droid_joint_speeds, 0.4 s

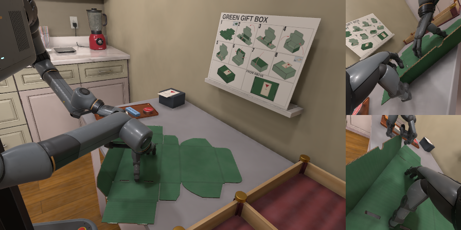R joints 17 35 -47 100 56 -54 -35, 465 -57 9, 1 -1 -100, 23 97 -1, 96, tips 17 -24 117, 31 119 115, 6 123 115, -19 120 113. L joints -17 48 -48 112 -59 -28 91, 395 123 47, 40 -12 -91, -86 29 -42, 28, tips 18 -16 108, 27 -77 109, 6 -44 75, -13 -40 67. Torso joints 760. Base. Camera 455 -683 529, 17 88 -45, 99 -16 4

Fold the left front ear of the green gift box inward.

[-0.01, 0.01, 0.00, 0.02, -0.02, 0.00, 0.02, 0.01, 0.000, 0.000, 0.000, 0.000, 0.000, 0.000, 0.000, -0.008, 0.001, 0.000, 0.000, 0.000, 0.19, 0.29, 0.13, -0.18, 0.07, 0.77, 0.05, 0.71, 0.000, 0.000, 0.000, 0.000, 0.000, 0.000, 0.000, 0.000, 0.000, 0.000, 0.000, 0.000, 0.000, 0.000, 0.000, 0.000]
